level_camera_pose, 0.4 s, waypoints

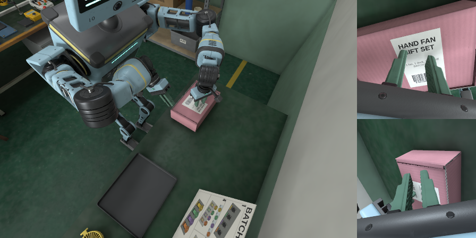R -23 670 482, 57 74 -37, -62 67 41, 14. L 123 714 519, -3 100 6, -88 0 -48, 30. Base. Camera 1596, 2 86 51, 100 -2 0
R494668370557574463438567541014 L531678380497600506412500452030 B500500500

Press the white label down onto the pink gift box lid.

R487659349538589474426546549054 L526682382497600506412500452030
